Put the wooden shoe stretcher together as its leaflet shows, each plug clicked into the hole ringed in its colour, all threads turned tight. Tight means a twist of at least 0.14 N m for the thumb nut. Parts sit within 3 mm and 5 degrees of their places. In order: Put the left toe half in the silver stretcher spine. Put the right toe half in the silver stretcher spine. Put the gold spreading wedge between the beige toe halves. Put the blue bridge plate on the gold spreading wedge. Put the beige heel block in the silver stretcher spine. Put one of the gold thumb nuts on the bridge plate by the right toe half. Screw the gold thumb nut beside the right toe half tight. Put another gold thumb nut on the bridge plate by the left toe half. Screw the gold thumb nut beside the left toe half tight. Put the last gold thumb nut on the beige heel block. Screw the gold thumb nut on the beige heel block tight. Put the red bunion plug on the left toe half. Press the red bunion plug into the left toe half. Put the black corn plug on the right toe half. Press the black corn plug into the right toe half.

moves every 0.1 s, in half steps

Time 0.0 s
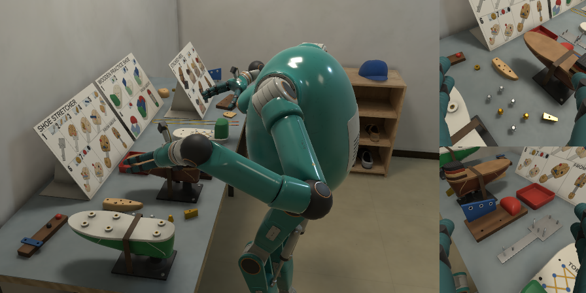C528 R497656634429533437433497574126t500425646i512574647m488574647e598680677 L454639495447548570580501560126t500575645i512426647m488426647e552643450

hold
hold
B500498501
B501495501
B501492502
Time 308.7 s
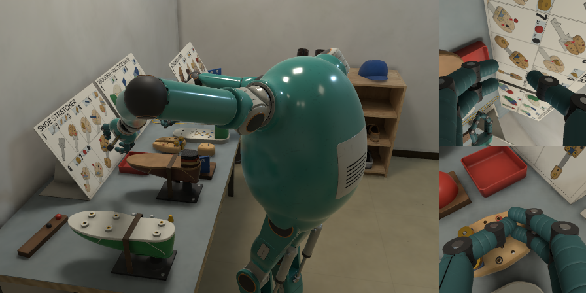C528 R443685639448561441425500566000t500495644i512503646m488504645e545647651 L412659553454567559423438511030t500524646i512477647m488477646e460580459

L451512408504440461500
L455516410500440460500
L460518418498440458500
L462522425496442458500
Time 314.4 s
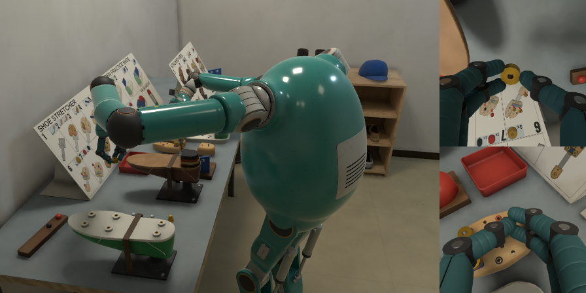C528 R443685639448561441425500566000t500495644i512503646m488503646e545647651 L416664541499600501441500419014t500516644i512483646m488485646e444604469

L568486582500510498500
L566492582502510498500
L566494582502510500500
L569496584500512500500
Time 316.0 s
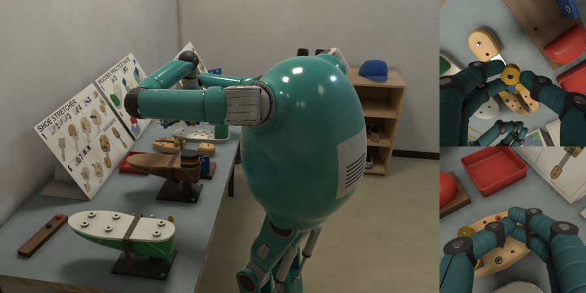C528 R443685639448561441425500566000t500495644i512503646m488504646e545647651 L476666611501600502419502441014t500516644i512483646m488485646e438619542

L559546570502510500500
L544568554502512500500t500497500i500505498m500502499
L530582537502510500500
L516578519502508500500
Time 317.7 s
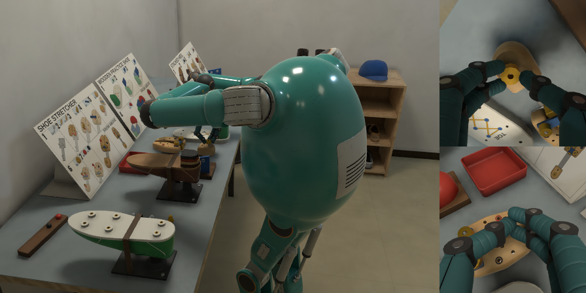C528 R443685639448561441425500566000t500495644i512503646m488504646e545647651 L488690619502600503414503449014t500516645i512484646m488486646e447633553

L500506500
L500506500
L500504500
L500502500
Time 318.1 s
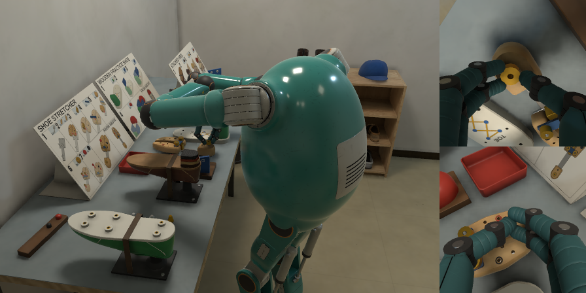C528 R443685639448561441425500566000t500495644i512503646m488504646e545647651 L488691619502600503414503449014t500515645i512484646m488486646e447634553

hold
hold
L500502500
L500506500
L500508500
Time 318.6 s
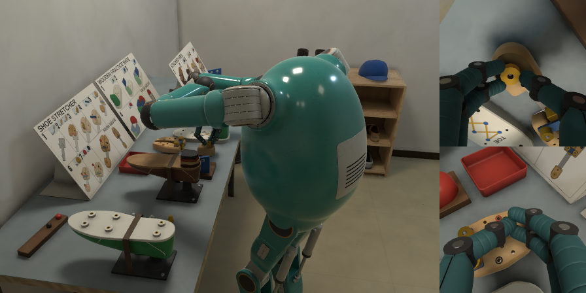C528 R443685639448561441425500566000t500495644i512503646m488504646e545647651 L488692619502600503414503449014t500515645i512484646m488486646e447634553

L500506500
hold
hold
hold
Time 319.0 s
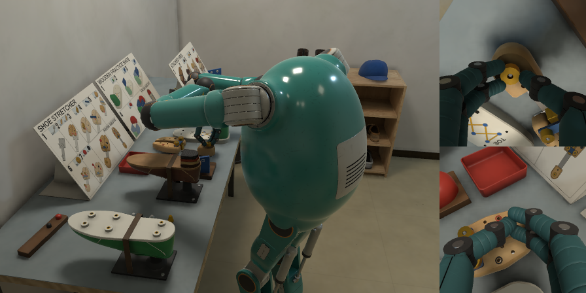C528 R443685639448561441425500566000t500495644i512503646m488504646e545647651 L488693619502600503414503449014t500515645i512484646m488485646e447634553

R500516500 L500500500500546500500
R502534500 L500500502500592500500
R502542500500502500500 L500500504500608500500
R500538500 L502498504500610500500t500497499m500501500
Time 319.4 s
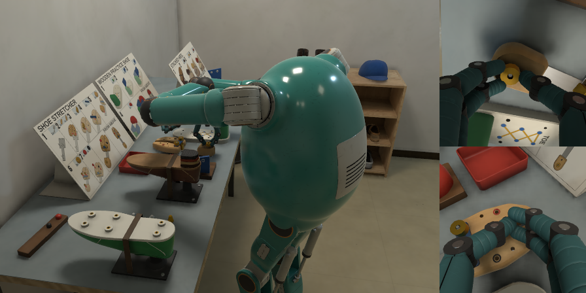C528 R444692639448561441425500566000t500495644i512503646m488504646e545649649 L488693619503600501400503509013t500515645i512484646m488486646e447632554

R500530500 L502498502500610500500t500496499
R500522500 L504500502500610500500
R500518500 L504500502500610500500
R500516500 L504498502500610498500i500505499m500502500
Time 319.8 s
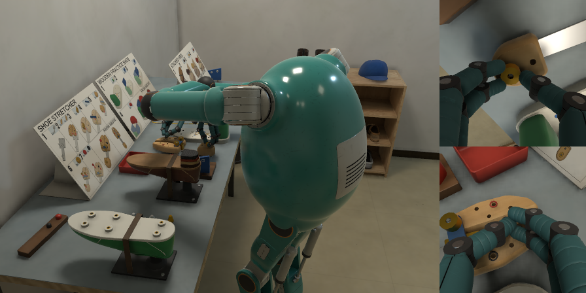C528 R443696639448561441425500566000t500495644i512503646m488503646e544650648 L489693619502600499439502579014t500516645i512484646m488486646e448628557

L504500502500610498500
L504500500500612500500
Rt500500499 L504500500500612500500
L504500500500610498500
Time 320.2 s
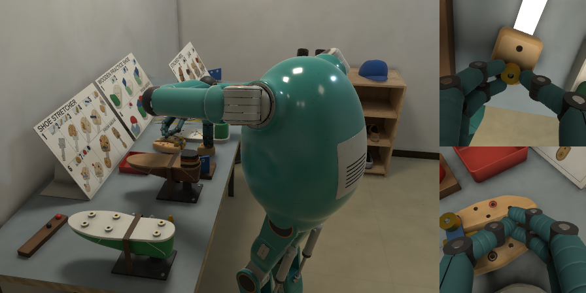C528 R443696639447561441425499566000t500495644i512503646m488503645e544650647 L489693619500600497516503599013t500515645i512484647m488486646e448625559

L504498498500610498500
L502498498502610500500
Rt500501500 L502500498502610500500
R502506500 L502500498500610500500
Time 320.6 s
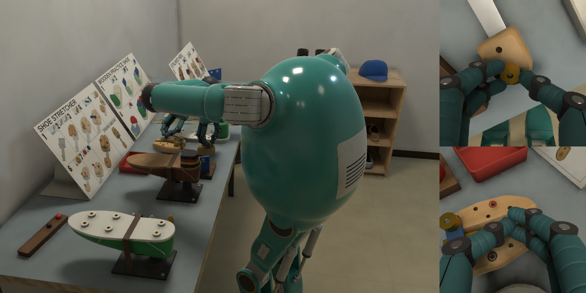C528 R443696639447561441425499566000t500495644i512503646m488503645e544650647 L490693619498600498583503556013t500515645i512483647m488486646e448622559

L500500498500610500500
L500500498500610500500
L500498498500610500500
L498498498500610500500
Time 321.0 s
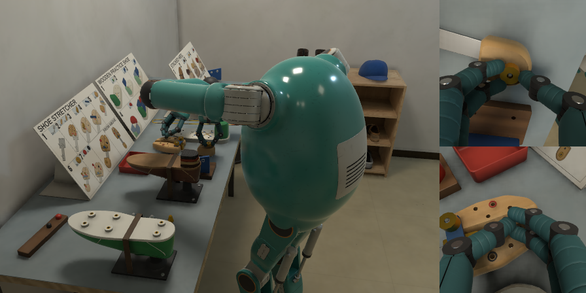C528 R443696639447561441425499566000t500495644i512503646m488503645e544650647 L490693618496600500597504478013t500515645i512483647m488486647e448619560

L498500498500610498500
L496500498500612498500
L496500500500612500500
L496500500500610500500
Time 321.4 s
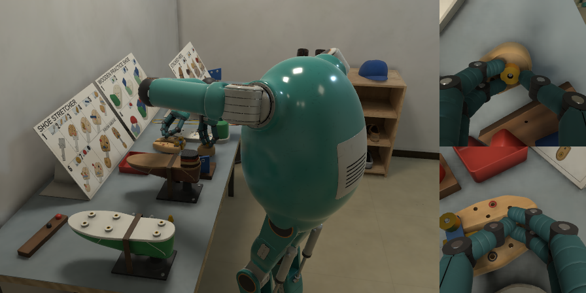C528 R443696639447561441425499566000t500495644i512503646m488503645e544650647 L489693618497600502550503414013t500515645i512484647m488486647e446616558

L496500500500610500500
L496500502500610500500
L496500502500610500500
L498500502500602500500
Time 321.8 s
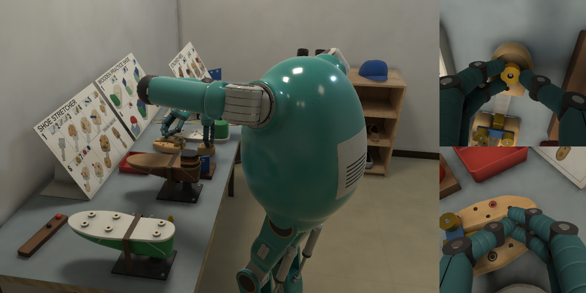C528 R443696639447561441425499566000t500495644i512503646m488503645e544650647 L488693618499600503482503402013t500515645i512484647m488486646e446615558

L498500502500564500500
L500500502500524500500
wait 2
Lt500498499i500503499m500501500
Lt500499500i500499500m500499500
Lt500501500i500498500m500498500
Lt500503500i500497500m500497500
